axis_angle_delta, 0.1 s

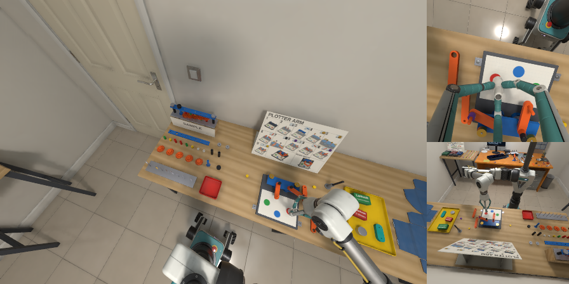R 473 -310 886, 0 0 -100, 19 98 0, 15, tips 0 -13 199, 12 7 199, -12 7 199. Base. Camera 234 22 1683, 44 24 -87, 47 -88 -1

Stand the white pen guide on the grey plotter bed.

position: 0.0 0.0 -0.3; rotation: 0.60 -0.79 -0.14 0.1; gripper: 0.0; thumb: 0.0 1.1 -0.3; index: -1.5 -0.8 -0.6; middle: 1.5 -0.9 -0.6
base: 0.0 0.0 0.0
